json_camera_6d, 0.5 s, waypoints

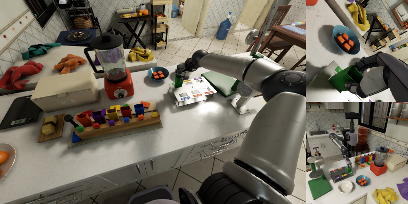R 151 -136 691, -1 63 78, -29 -74 60, 20, tips 13 22 104, 20 55 105, 5 55 105, -8 36 47. Base. Head -16 50. Camera 562, 0 -64 -77
{"arm": {"position": [0.151, -0.136, 0.691], "rotation": [-0.956, 0.222, -0.194, -0.295, -0.743, 0.601], "gripper": 0.020, "thumb": [0.013, 0.022, 0.104], "index": [0.020, 0.055, 0.105], "middle": [0.005, 0.055, 0.105], "ring": [-0.008, 0.036, 0.047]}, "base": [0.000, 0.000, 0.000], "head": [-0.283, 0.880]}

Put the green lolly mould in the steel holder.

{"arm": {"position": [0.151, -0.115, 0.718], "rotation": [-0.955, 0.222, -0.196, -0.296, -0.744, 0.599], "gripper": 0.005, "thumb": [0.014, 0.038, 0.099], "index": [0.019, 0.047, 0.103], "middle": [0.005, 0.047, 0.102], "ring": [-0.008, 0.035, 0.047]}, "base": [0.000, 0.000, 0.000], "head": [-0.282, 0.879]}
